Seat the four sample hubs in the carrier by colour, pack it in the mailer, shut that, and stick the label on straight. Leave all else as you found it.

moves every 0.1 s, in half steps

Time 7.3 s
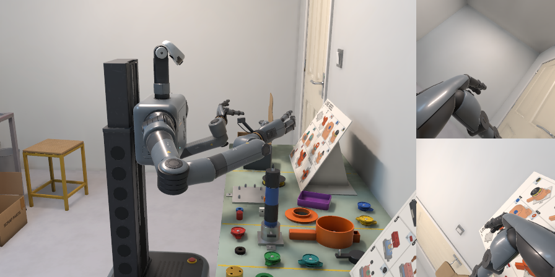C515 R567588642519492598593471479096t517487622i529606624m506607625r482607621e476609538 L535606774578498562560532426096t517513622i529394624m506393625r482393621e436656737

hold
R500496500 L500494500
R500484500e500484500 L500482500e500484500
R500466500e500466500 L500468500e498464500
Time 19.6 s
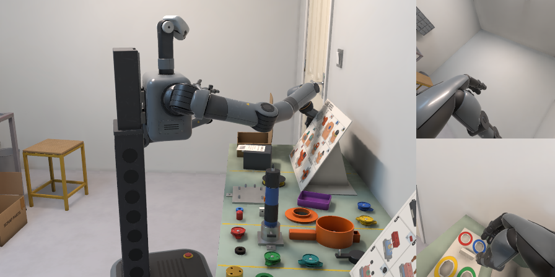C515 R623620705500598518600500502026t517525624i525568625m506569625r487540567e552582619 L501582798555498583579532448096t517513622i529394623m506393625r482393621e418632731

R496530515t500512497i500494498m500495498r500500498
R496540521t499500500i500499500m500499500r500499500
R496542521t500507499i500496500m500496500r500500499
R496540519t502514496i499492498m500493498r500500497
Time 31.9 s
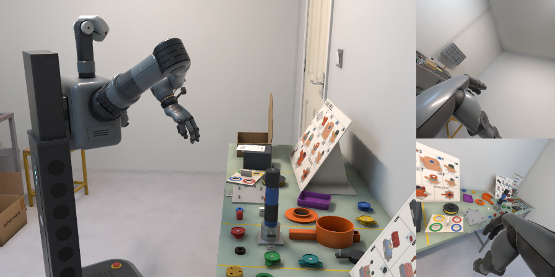C515 R482602625523597508552494415055t516511624i527583625m506583624r487540566e473523565 L380582777525498597592532477096t517513622i529394623m506393625r482393621e324632687

B454498528
B462499522
B472499515
R504502500 L506500501 B482500510
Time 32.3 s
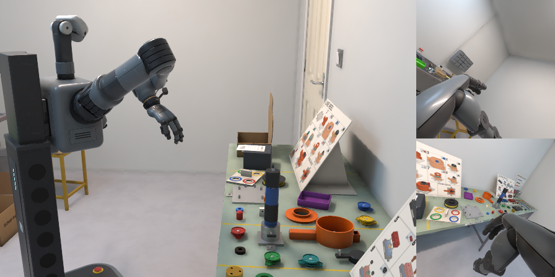C515 R468602623523597509558494419055t516511624i527583625m506583624r487540566e464523563 L356582768518498598593532484096t517513622i529394623m506393625r482393621e306632674

B491500505
B499500498
L502502502 B506500489
B512499477
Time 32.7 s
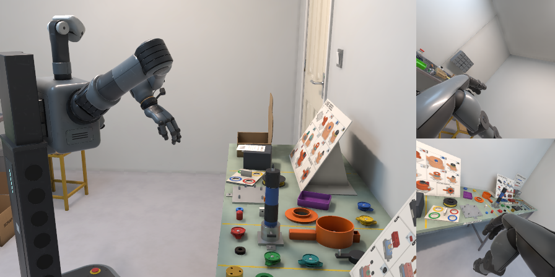C515 R467602621523597509558494419055t516511624i527583625m506583624r487540566e462523561 L355582767518498598593532484096t517513622i529394623m506393625r482393621e306632673

R502502498 B516499466
L504500500 B519499457
L504500500 B523499449
B527498440
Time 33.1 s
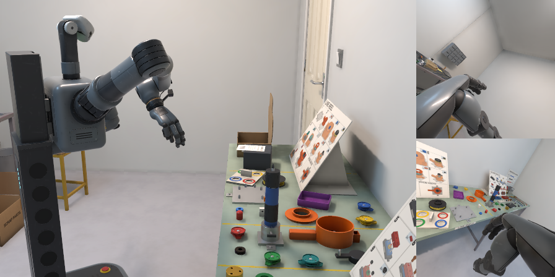C515 R473602611524597506547494412055t516511624i527583625m506583624r487540566e460523553 L382582770531498595590532472096t517513622i529394623m506393625r482393621e320632684

L504500500 B530498433
B532498429
B534497425
R500500498 B534497422
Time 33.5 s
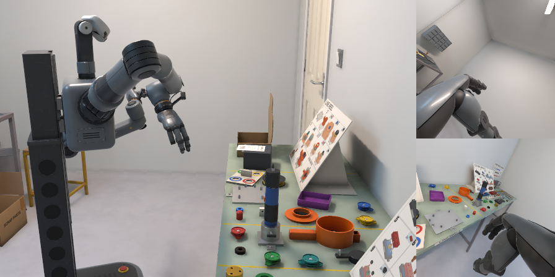C515 R480602594525597501527494404055t516511624i527583625m506583624r487540566e455523540 L425582769550498586582532453096t517513622i529394623m506393625r482393621e346633698

B535497421
B534497423
B534497424
L500500500 B532497428
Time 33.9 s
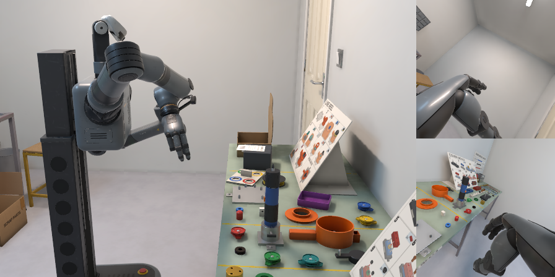C515 R482603576524597496506494400055t516511624i527583625m506583624r487540566e445523526 L466582759567498574571532437096t517513622i529394623m506393625r482393621e377633707

B530498433
B527498438
B524498446
B520498454
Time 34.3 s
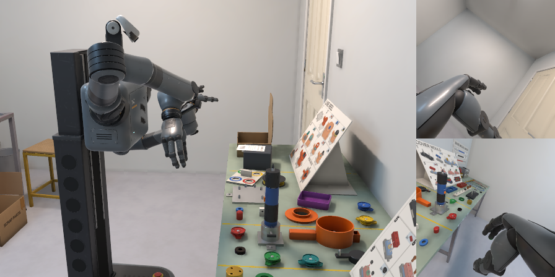C515 R481603557523597491484494401055t516511624i527583625m506583624r487540566e436523518 L505582739582498558555532423096t517513622i529394623m506393625r482393621e403633708

B516499465
R498498502 L496498502 B511499474
R500498502 B506499484
R500498502 L496500502
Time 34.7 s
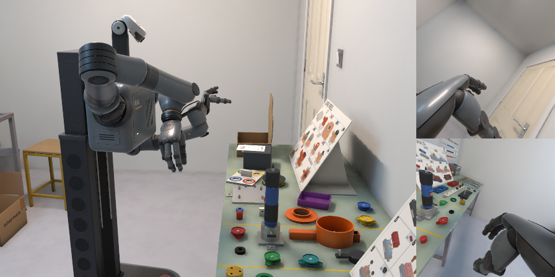C515 R481603551522597489477494403055t516511624i527583625m506583624r487540566e432523515 L518582730586498551549532419096t517513622i529394623m506393625r482393621e414633707

L496500502
hold
hold
hold
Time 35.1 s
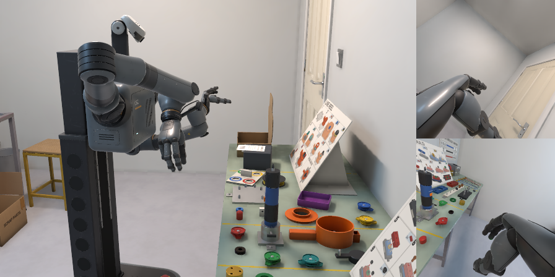C515 R480602551522597489477494403055t516511624i527583625m506583624r487540566e432523515 L518582730586498551549532419096t517513622i529394623m506393625r482393621e414632707

hold
hold
hold
hold
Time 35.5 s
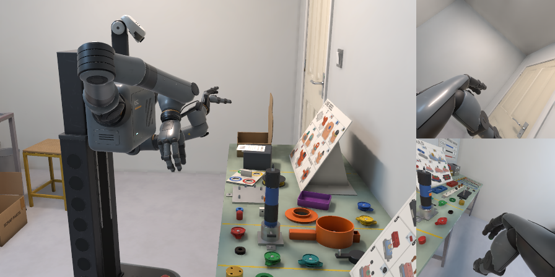C515 R480602551522597489476494403055t516511624i527583625m506583624r487540566e431523515 L518582730586498550548532419096t517513622i529394623m506393625r482393621e414632707

R530498497507496507500 B500500500
R562494493516492516500
R591492490523488524500
R610490490527486525500
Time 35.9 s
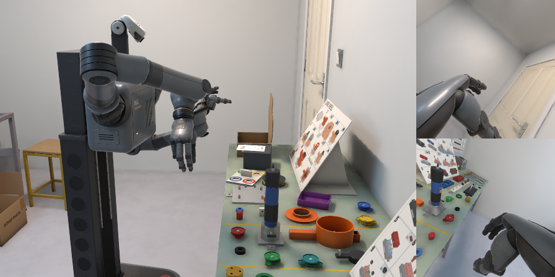C515 R491601550511599499481501402055t516511624i527583625m506583624r487540566e434524515 L518582730586498550548532419096t517513622i529394623m506393625r482393621e414632707

R617492487529484527500e554496518
R613496480529482525500e556500520
R592512456519468510500
R563532431507452493500
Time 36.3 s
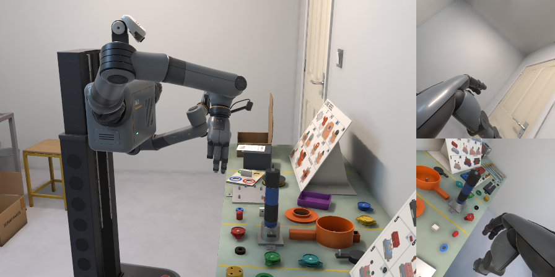C515 R514601546493598518496517402055t516511624i527583625m506583624r487540566e444524518 L518583730586498551548532419096t517513622i529394623m506393625r482393621e414632707

R533544418499442486500
R513546416491438487500
R505550419487438489500
R505552419487438489500
